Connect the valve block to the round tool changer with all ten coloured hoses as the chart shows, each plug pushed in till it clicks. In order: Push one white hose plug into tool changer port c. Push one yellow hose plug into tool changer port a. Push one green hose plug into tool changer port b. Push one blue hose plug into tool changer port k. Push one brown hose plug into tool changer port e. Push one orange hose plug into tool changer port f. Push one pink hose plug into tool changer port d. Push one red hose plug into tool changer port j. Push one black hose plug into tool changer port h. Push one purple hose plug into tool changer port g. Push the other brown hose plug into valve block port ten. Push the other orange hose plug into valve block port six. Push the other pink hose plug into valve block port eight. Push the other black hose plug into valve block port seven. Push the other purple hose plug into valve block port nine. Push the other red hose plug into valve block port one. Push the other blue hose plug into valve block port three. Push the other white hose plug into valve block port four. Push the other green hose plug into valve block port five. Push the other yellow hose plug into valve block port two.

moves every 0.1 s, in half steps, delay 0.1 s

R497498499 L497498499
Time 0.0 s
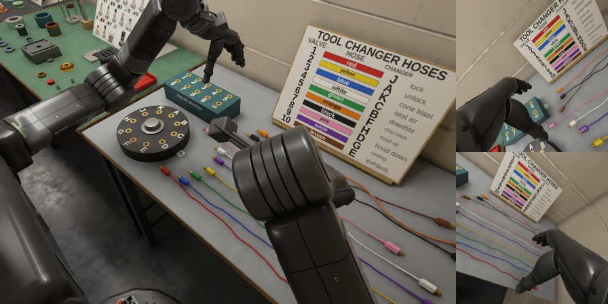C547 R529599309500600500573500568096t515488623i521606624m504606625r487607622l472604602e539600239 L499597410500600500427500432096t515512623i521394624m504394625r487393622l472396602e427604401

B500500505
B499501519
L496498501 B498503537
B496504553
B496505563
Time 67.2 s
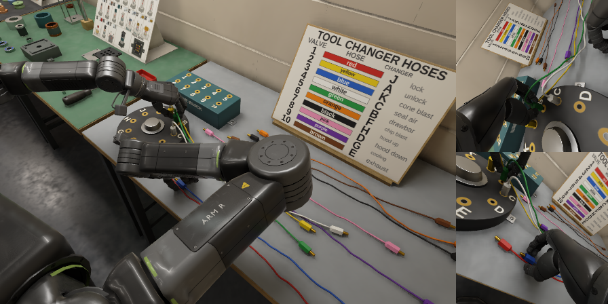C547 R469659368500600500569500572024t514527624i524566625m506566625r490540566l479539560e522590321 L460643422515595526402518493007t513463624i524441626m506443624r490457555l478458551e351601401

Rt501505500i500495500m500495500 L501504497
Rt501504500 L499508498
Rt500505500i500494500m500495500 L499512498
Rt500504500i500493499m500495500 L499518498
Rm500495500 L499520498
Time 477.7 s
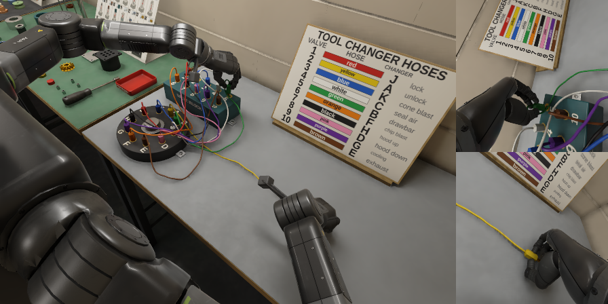C547 R551663337500600499578501563004t517533606i518559607m507545562r490542556l478542551e534605243 L502634449509593536401512493006t515465624i524442626m506446625r490457556l478458551e395584430

L497510499
hold
L496510500
hold
hold
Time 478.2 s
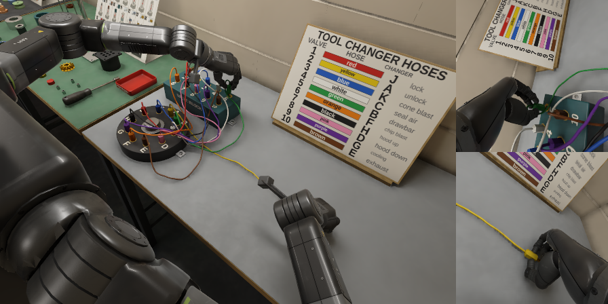C547 R551663337500600499578501563004t517533606i518559607m507545562r490542556l478542551e534605243 L502634449510593536401513494006t514465624i524442626m506446625r490457556l478458551e395584430

L496506500
L496500500
L496492500
L496486500
L497480499
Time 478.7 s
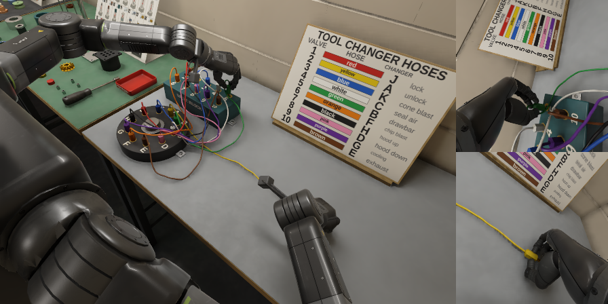C547 R551663337500600499578501563004t517533606i518559607m507545562r490542556l478542551e534605243 L502633449509593536401512493006t515465624i524442626m506446625r490457556l478458551e395584431

L497482497
L497488499
hold
hold
hold
L501504497501500502500
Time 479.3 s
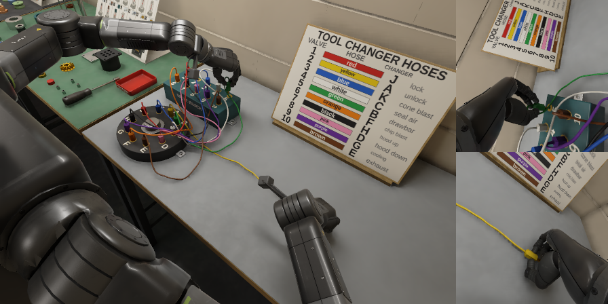C547 R551663337500600499578501563004t517533606i518559607m507545562r490542556l478542551e534605243 L502631449509593536401512493006t515465624i524442626m506446625r490457556l478458551e395583431

L506510498500500504500
L506512500500500504500
L503510503500500504500
L501510502
L501510502
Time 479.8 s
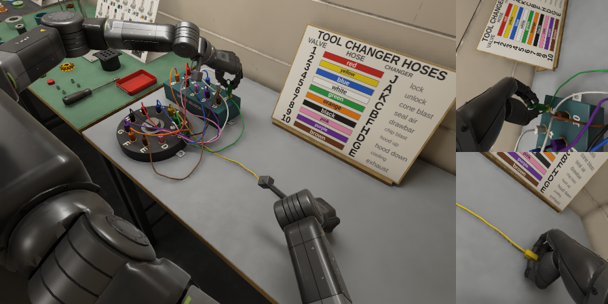C547 R551663337500600499578501563004t517533606i518559607m507545562r490542556l478542551e534605243 L503633449506593535401509493006t515465624i524442626m506446625r490457556l478458551e398583430

L498510501
L497508499
L495506498
hold
L496504500500500500500
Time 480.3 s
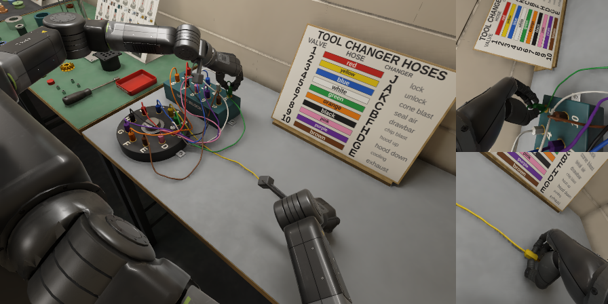C547 R551663337500600499578501563004t517533606i518559607m507545562r490542556l478542551e534605243 L503635449506593536401509494006t515465624i524442626m506446625r490457556l478458551e398584430

hold
hold
L496508500
Rt501509495i501493498r500501500 L496512500
L496518500
L496520501
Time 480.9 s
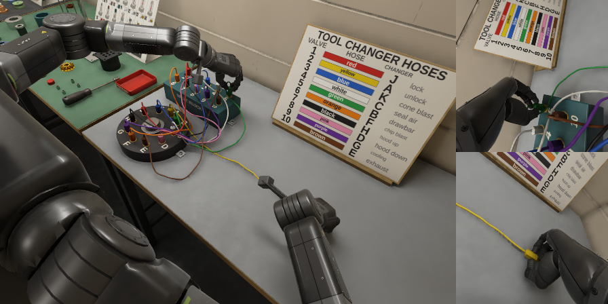C547 R551663337500600499578501563004t517534606i518559607m507545562r490543556l478542551e534605243 L503636449507593536401510494006t515465624i524443626m506446625r490457556l478458551e398585430

L494526500
L494532500e502508499
L494534500
L494530502
L494526502
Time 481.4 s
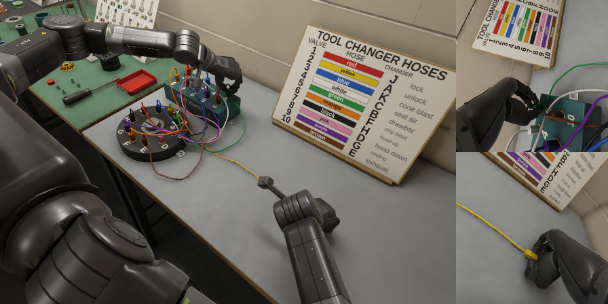C547 R551663337500600499578501563004t517534606i518559607m507545562r490543556l478542551e534605243 L503637449507593537401510494006t514466624i524443626m506447624r490457556l478458551e398585430

hold
L494522502
L494518502
L494512502
L496510501
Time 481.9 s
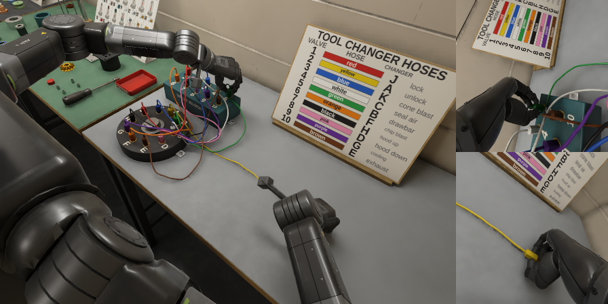C547 R551663337500600499578501563004t517534606i518559607m507545562r490543556l478542551e534605243 L503637449507593536401510494006t514466624i524443626m506447624r490457556l478458551e397585430

L496508501
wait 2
L496498501
L496490501
L496488501
hold
